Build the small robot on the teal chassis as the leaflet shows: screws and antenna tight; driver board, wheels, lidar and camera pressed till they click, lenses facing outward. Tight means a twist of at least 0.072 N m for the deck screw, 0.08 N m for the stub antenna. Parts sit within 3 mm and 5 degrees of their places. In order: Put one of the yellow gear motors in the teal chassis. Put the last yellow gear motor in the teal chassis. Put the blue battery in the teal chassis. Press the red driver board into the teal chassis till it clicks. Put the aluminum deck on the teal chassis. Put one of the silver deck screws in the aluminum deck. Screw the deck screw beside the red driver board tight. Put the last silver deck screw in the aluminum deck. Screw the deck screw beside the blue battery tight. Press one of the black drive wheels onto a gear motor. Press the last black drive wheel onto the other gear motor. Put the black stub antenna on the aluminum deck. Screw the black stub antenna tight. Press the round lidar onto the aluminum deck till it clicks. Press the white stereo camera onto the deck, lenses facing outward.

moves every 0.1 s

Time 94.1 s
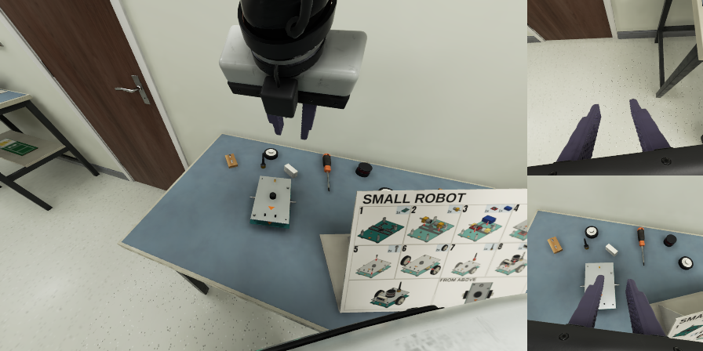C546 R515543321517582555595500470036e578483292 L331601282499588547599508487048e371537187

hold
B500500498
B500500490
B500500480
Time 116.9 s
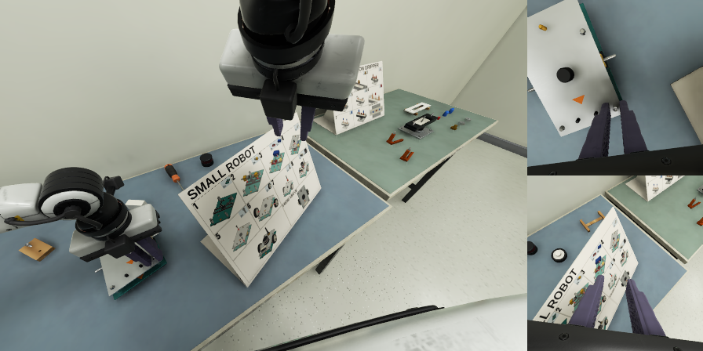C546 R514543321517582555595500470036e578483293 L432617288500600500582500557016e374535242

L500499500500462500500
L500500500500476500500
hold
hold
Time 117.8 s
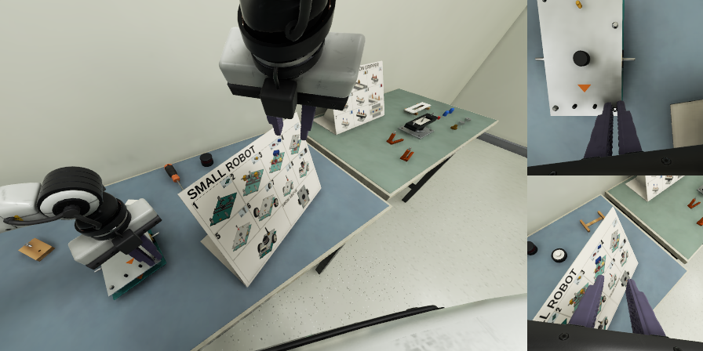C546 R515543321517582555595501470036e578483293 L432617288500600500562500578008e374536242

hold
L500500500500502500500
L500500500500515500500
L500500500500531500500
L500500500500544500500e501496501
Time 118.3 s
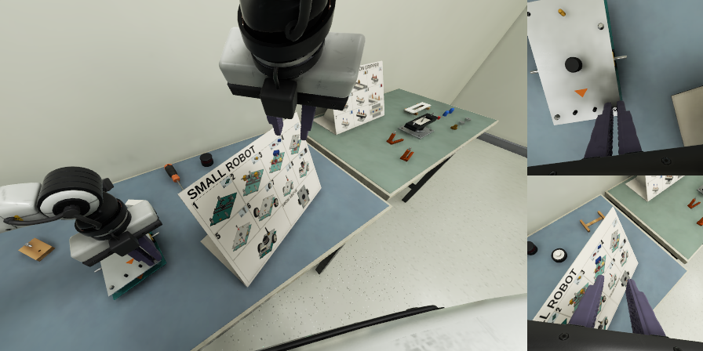C546 R515543321517582555595501470036e578483293 L432617288500600500579500561008e374536242

L500500500500551500500
L500500501500553500500
L500500501500554500500
L500500501501554500500e500497499
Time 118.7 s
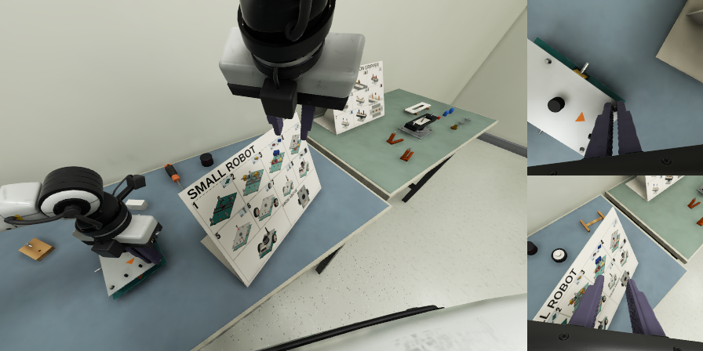C546 R515543321517582555595501470036e578483293 L432617288500600500599500486008e374535242

L500500501501554500500
L500500501500554500500
L500500500499554500500
L500500500500555500500e501497500
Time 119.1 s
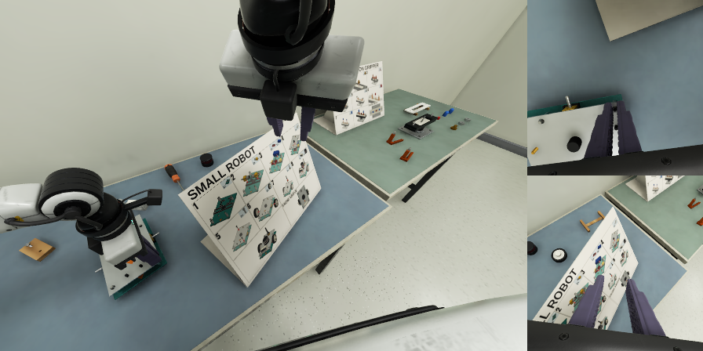C546 R514544321517582555595501470036e578483293 L432617288500600500565500424008e374535242

L500500500500555500500
L500500500500554500500
L501500500500554500500e500497501
Re500499501 L501500500500554500500
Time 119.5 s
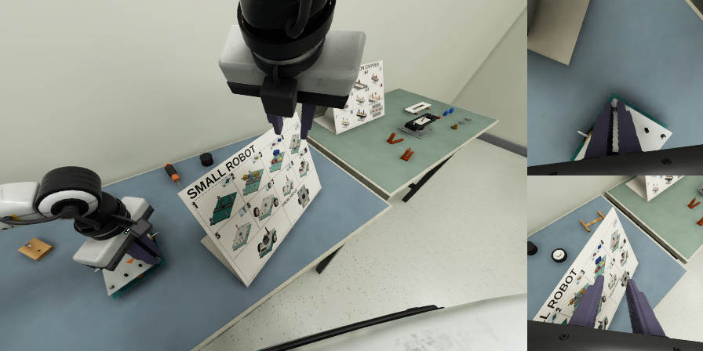C546 R515543321517582555595500470036e578483293 L432617288500600500478500402008e374534242

L501500500500554500500e501498501
L500500500500554500500
L500500500500555500500
L500500500500555500500e501495502
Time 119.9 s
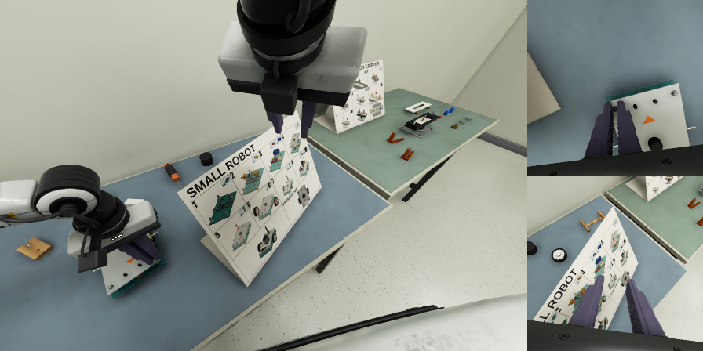C546 R515542321517582555595500470036e578483292 L432616288500600500419500441008e375532242

L500500500500554500500
L500500500500554500500
L500500500500554500500
L500500499500548500500
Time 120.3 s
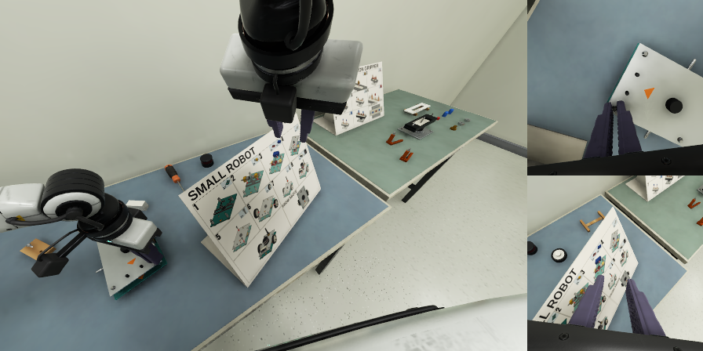C546 R514544321517582555595500470036e577483293 L432618288500600500404500530008e375533243

L500500499500538500500
L500500499500523500500
L500500500500509500500
hold
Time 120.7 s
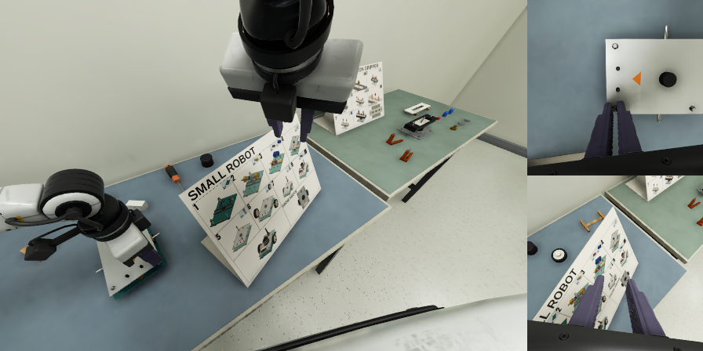C546 R514544321517582555595500470036e577483293 L432618288500600500422500563008e375533243

hold
L500500500500500500510
L500500500500500500508
hold
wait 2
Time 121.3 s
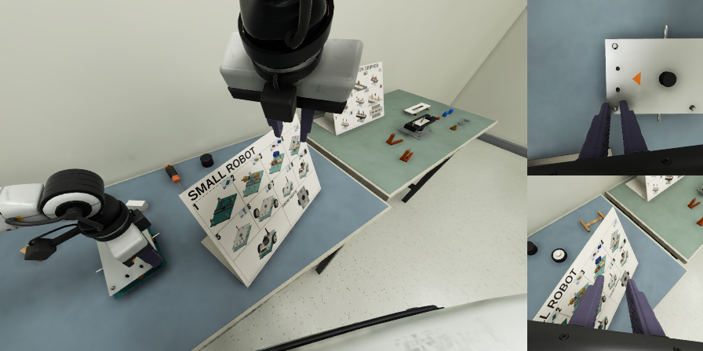C546 R515544321517582555595501470036e577483293 L432618288500600500422500563016e375533243

hold
L500500500500493500500
L500500500500477500500
L500500500500462500500
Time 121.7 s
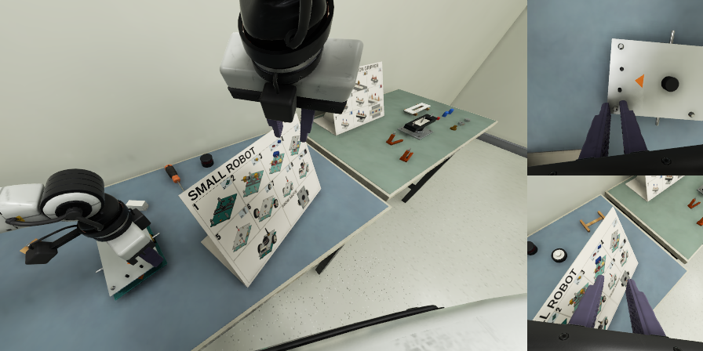C546 R515544321517582555595501470036e577483293 L432618288500600500413500550016e375533243

L500500500500452500500
L500500500500447500500e500501500
L500500500500446500500
L500500500500446500500
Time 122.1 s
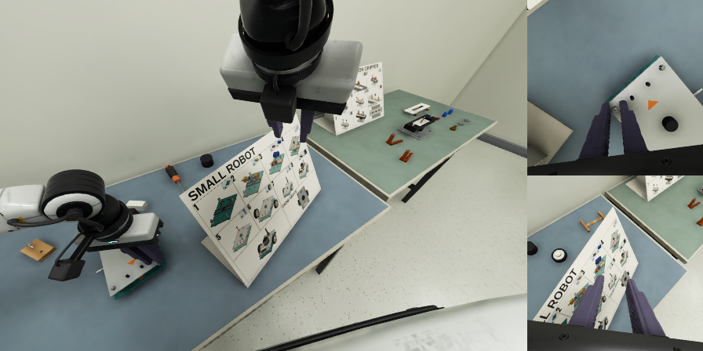C546 R514544321517582555595501470036e577483293 L432618288500600500403500475016e375535242

L500500500500446499500e501499499
L500500500500446499500
L500500500500446500500
L500500500500445500500
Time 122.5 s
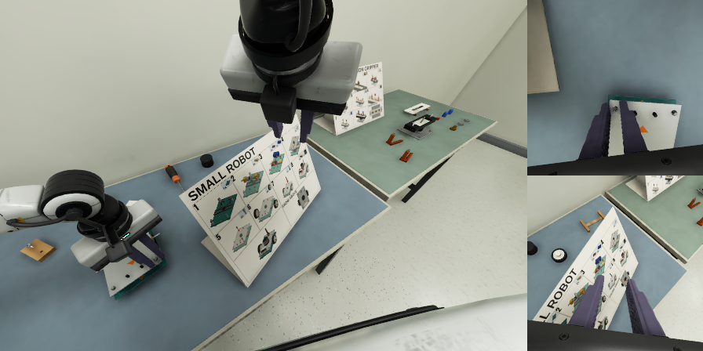C546 R515545321517582555595501470036e577483293 L432618288500600500443500418016e374535242

L500500500500445500500
L500500500500446500500
L500500500500446500500e499498500
L500500500500446500500
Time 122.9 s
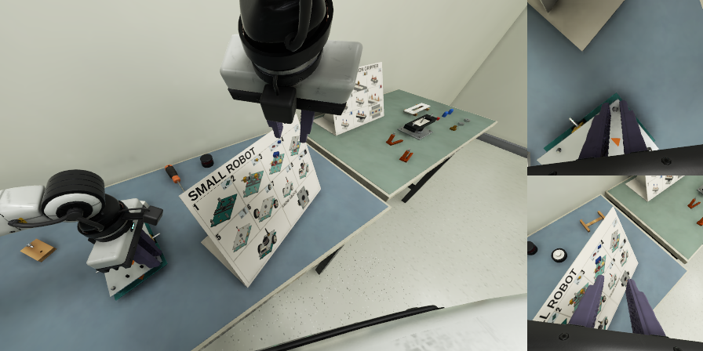C546 R515544321517582555595500470036e577483293 L432618288500600500533500406016e374536242

L500500500500446500500
L500500500500446500500
L500500500500446500500
L500500500501446500500e500499500
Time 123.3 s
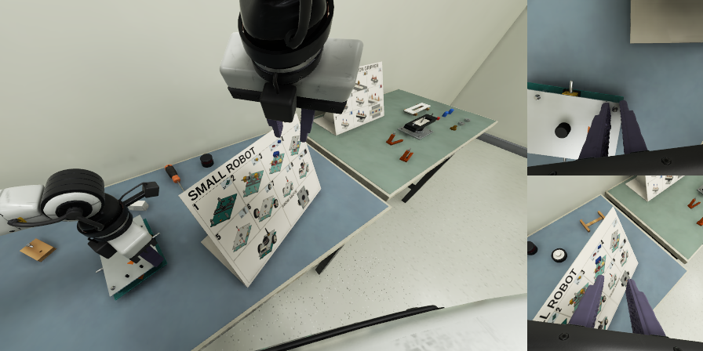C546 R514544321517582555595500470036e578483293 L432618288500600500592500460016e374537242

L500500500500445500500
L500500500500445500500
L500500500500446500500
L500500500500449500500
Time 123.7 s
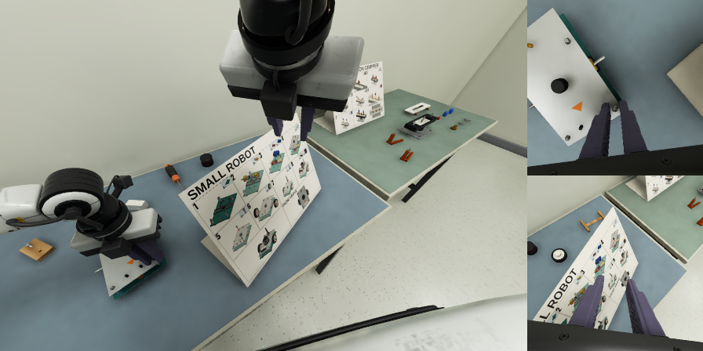C546 R515544321517582555595501470036e578483293 L432617288500600500591500540016e374537242

L500500500500457500500
L500500500500469500500
L500500500500485500500
L500500500500496500500
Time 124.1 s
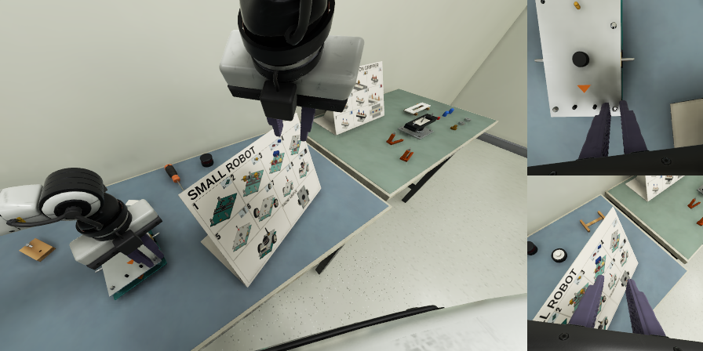C546 R515544321517582555595501470036e578483293 L432617288500600500563500578016e374538241

hold
hold
L500500500500500500484
hold
hold
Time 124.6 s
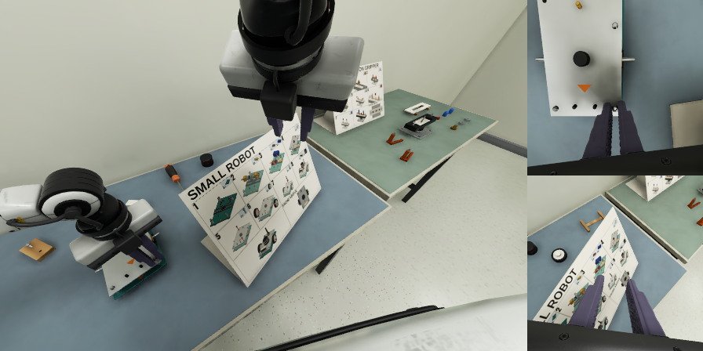C546 R515544321517582555595501470036e578483293 L432617288500600500562500578008e374538241

hold
hold
hold
L500500500500507500500e500496500
L500500500500523500500
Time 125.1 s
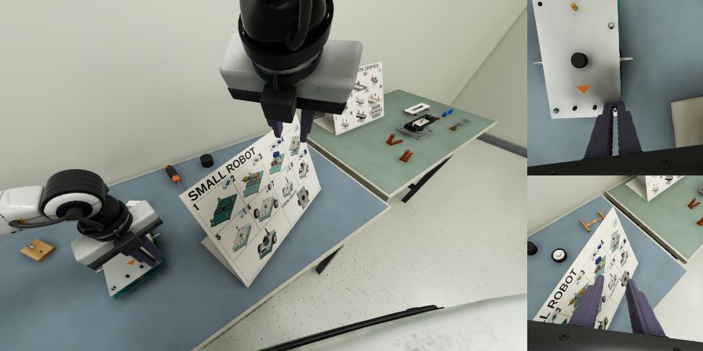C546 R514545321517582555595501470036e577484293 L432618288500600500569500572008e374539241

L500500500500538500500
L500500500500548500500
L500500500500553500500
L500500500500554500500e500495501
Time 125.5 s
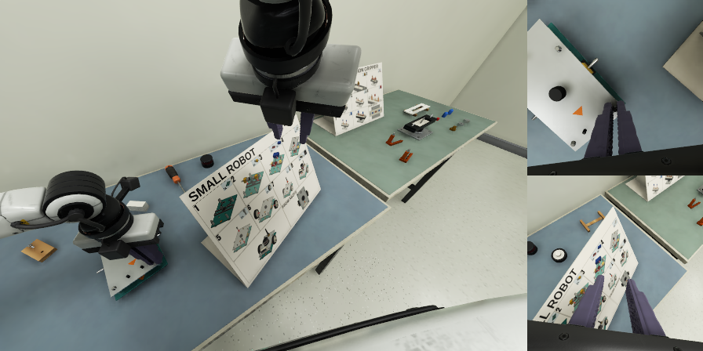C546 R514545321517582555595500470036e577483293 L432618288500600500600500507008e374539242

L500500500500554500500
L500500500500554500500
L500500500500554500500
L500500500500554500500
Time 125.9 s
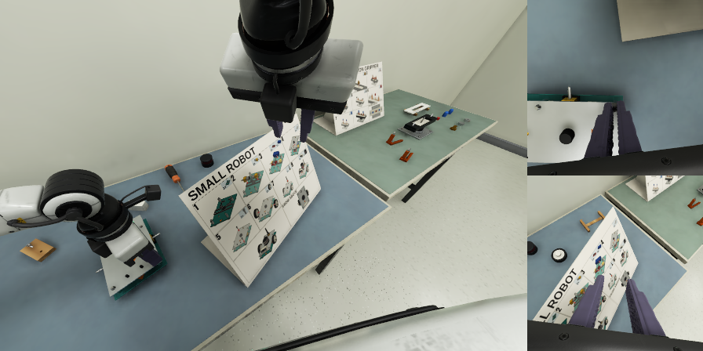C546 R514544321517582555595500470036e577483293 L432618288500600500573500431008e374537242

L500500500500554500500e499495500
L500501500500554500500
L500501500500555500500
L500501500500555500500
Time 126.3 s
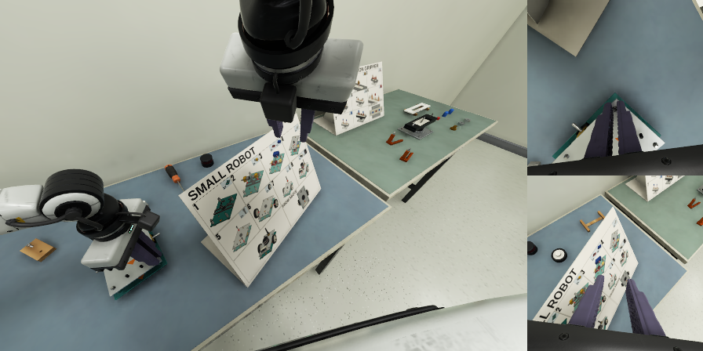C546 R515544321517582555595501470036e577483293 L432618288500600500509500400008e374536242

L500501500500554500500
L500501500500554500500e500497501
L500501500500554500500
L500501500500554500500
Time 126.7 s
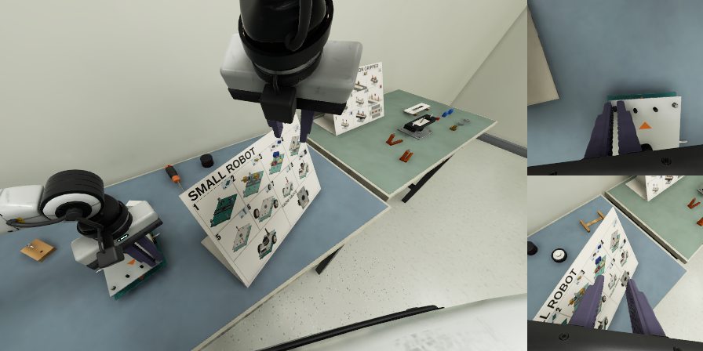C546 R514544321517582555595501470036e577483293 L432618288500600500426500433008e374535242

L500501500500554500500
L500501500500555500500e502496502
L500501500500555500500
L500501500500554500500
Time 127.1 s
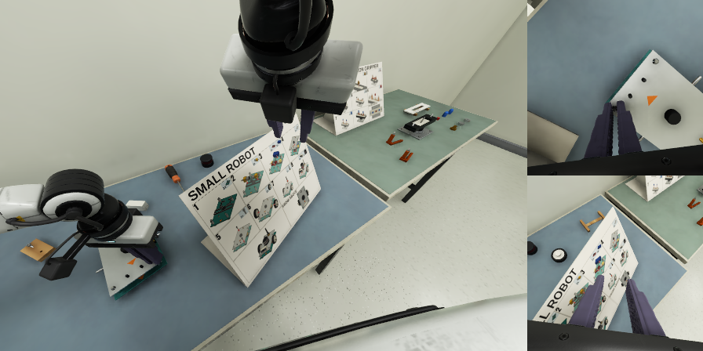C546 R515544321517582555595500470036e577483293 L432618288500600500400500500008e374534242

L500501500500551500500
L500501500500543500500
L500501500500531500500
L500501500500516500500
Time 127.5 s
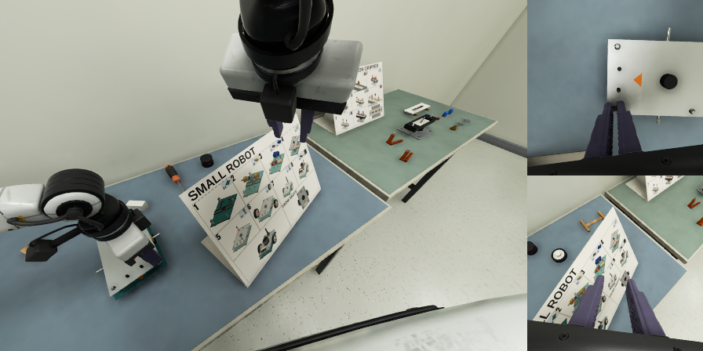C546 R514544321517582555595501470036e577483293 L432618288500600500420500560008e375534242

hold
hold
L500501500500499500510
L500501500500499500508e501497501
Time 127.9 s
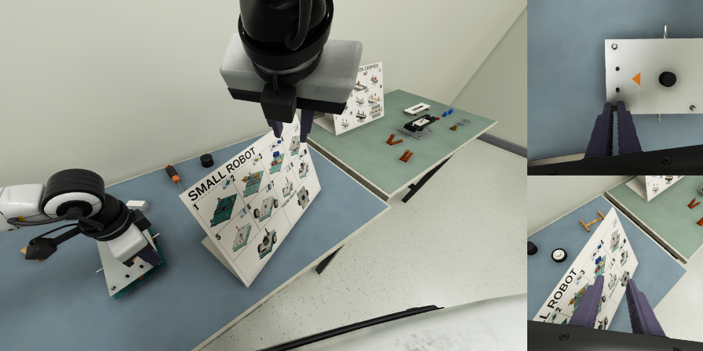C546 R514544321517582555595501470036e577483293 L432618288500600500422500563008e375534243

hold
hold
L500501500500498500500
L500501500500485500500
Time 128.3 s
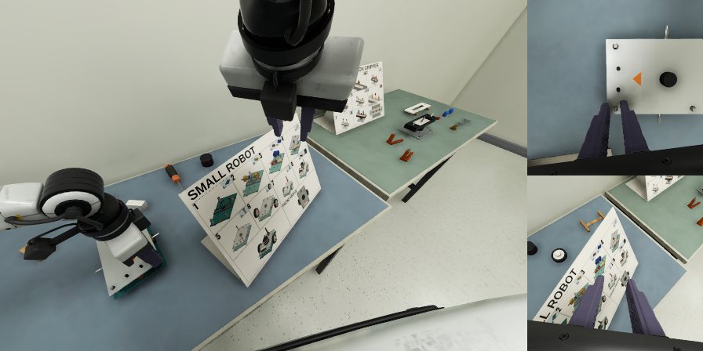C546 R514544321517582555595501470036e577483293 L432617288500600500420500560017e375533243

L499501500500468500500
L499500500500456500500
L500500500500449500500
L500500500500446500500e501500501
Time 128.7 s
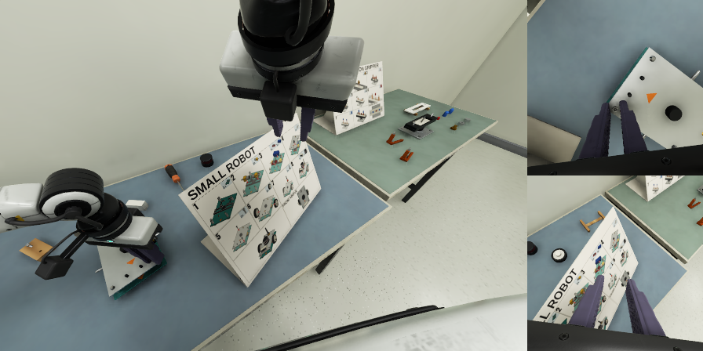C546 R515544321517582555595501470036e578483293 L432617288500600500400500496016e375534242

L500500500500446500500
L500500501500446500500
L500500500500445500500
L500500500500445500500e499501499
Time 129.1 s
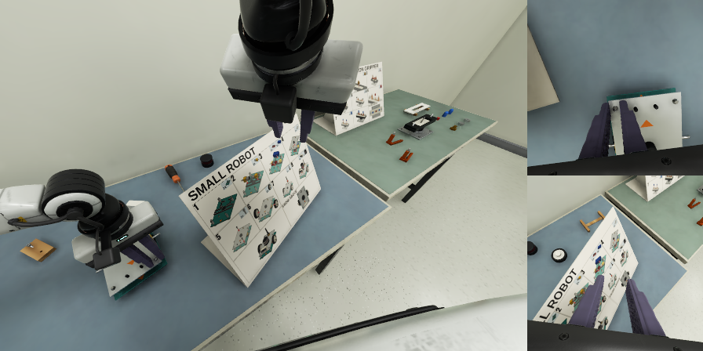C546 R515544321517582555595501470036e577483293 L432618288500600500428500431016e375535242

L500500500500446500500
L500500500500446500500
L500500500500446499500e499500499
L500500500500446499500
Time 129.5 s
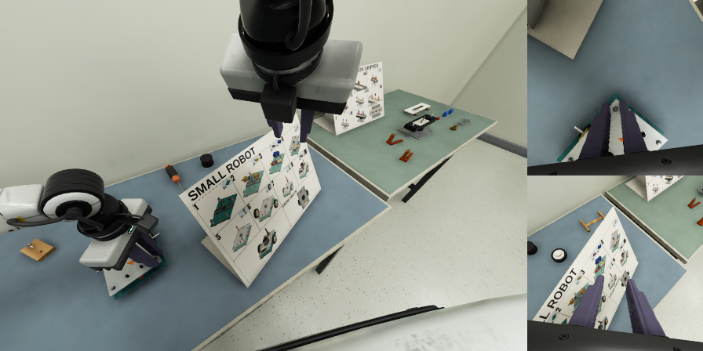C546 R515544321517582555595500470036e577483293 L432618288501600500512500401016e374535242

L500500500500446500500
L500500500500446500500
L500500500500446500500
L500500500500445500500e500500500
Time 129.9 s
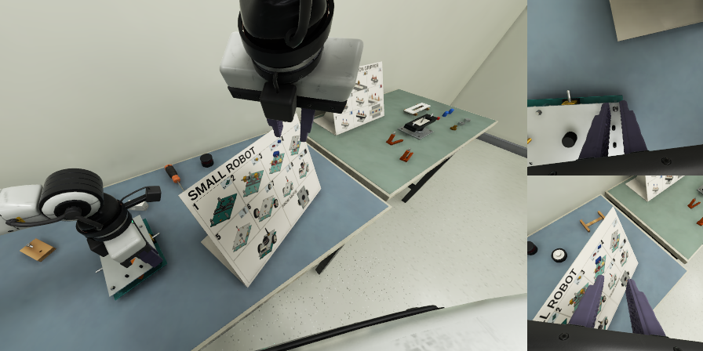C546 R514544321517582555595501470036e577483293 L432617288500600500581500442016e374537242

L500500500500445500500
L500500500500446500500
L500500500500446501500
L500500500500446501500e500501501
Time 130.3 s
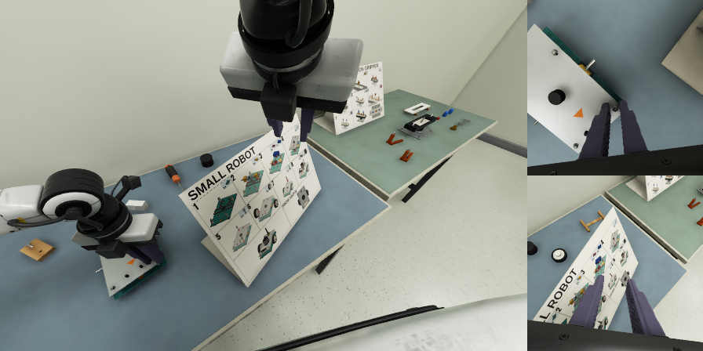C546 R515544321517582555595501470036e578483293 L432618288500600500598500521016e374538242

L500500500500446500500
L500500500500453500500
L500500500500462500500
L500500500500477500500e500499500
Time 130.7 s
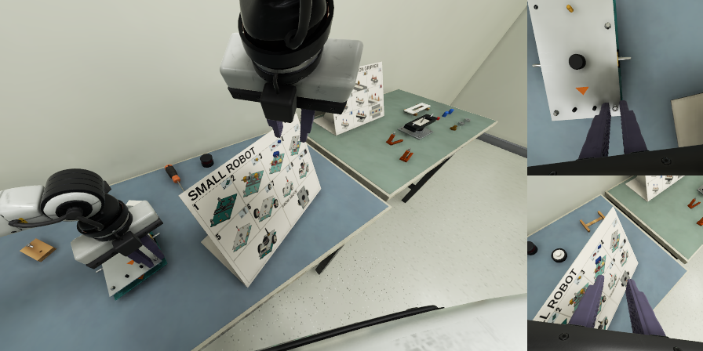C546 R515544321517582555595501470036e578483293 L432618288500600500565500576016e374539241

L500500500500491500500
hold
hold
L500500500500501500484
hold
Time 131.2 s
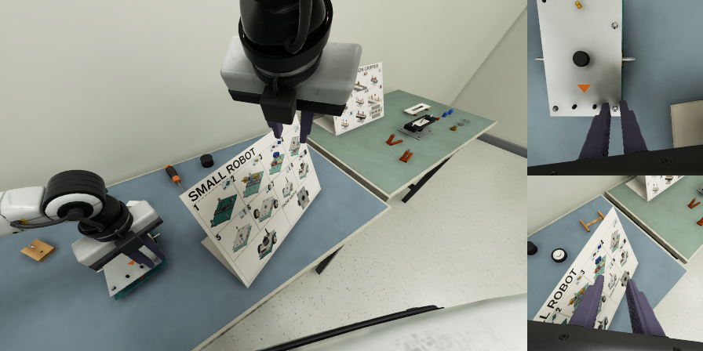C546 R515545321517582555595500470036e577483293 L432618288500600500563500578016e374539242

hold
hold
hold
hold
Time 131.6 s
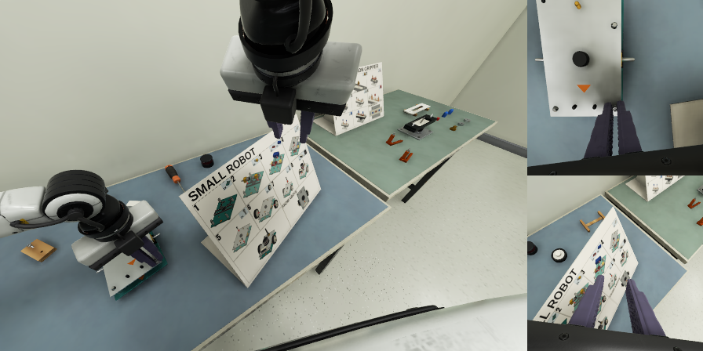C546 R514545321517582555595501470036e577483293 L432618288500600500563500578008e374539242

L500500500500501500500
L500500500500514500500
L500500500500531500500
L500500500500544500500
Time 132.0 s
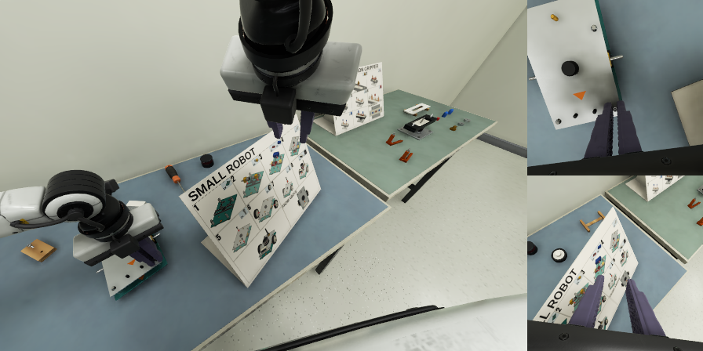C546 R514545321517582555595501470036e577483293 L432618288500600500579500561008e374539242

L500500500500551500500e500495501
L500500500500553500500
L500500500500554500500
L500500500500554500500
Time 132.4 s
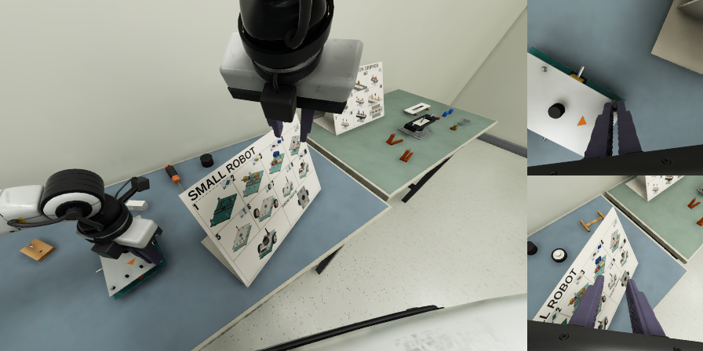C546 R515544321517582555595500470036e577483293 L432618288500600500599500486008e374537242

L500500500500554500500
L500500500500555500500e500495501
L500500500500555500500
L500501500500554500500
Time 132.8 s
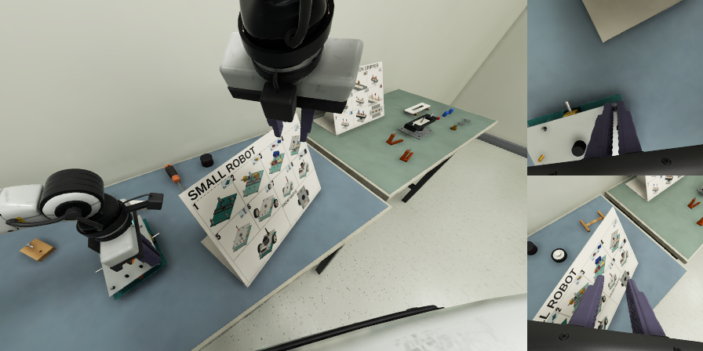C546 R515544321517582555595500470036e577483293 L432618288500600500548500412008e374536242

L500501500500554500500
L500501500500554500500
L500501500500554500500e500497501
L500501500500554500500
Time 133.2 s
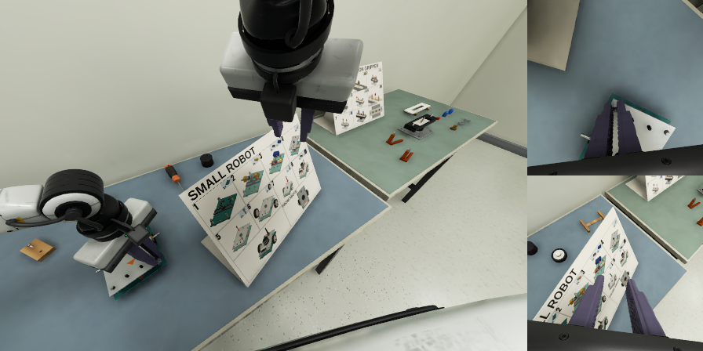C546 R514544321517582555595501470036e577483293 L432618288500600500468500405008e374535242

L500501500500554500500
L500501500500555500500
L500501500500555500500e502495502
L500501500500554500500
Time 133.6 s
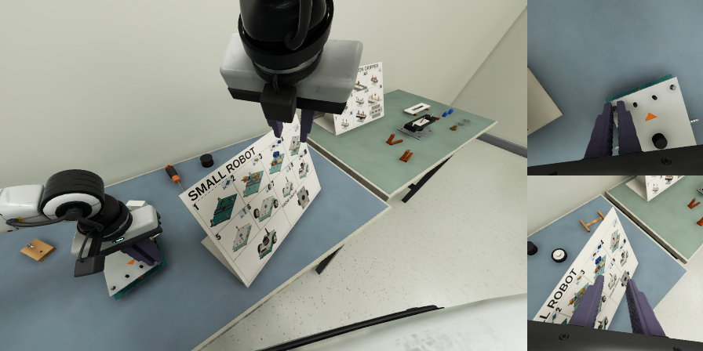C546 R515544321517582555595501470036e577483293 L432618288500600500409500459008e374534242

L500501500500554500500
L500501500500554500500
L500501500500554500500
L500501500500548500500
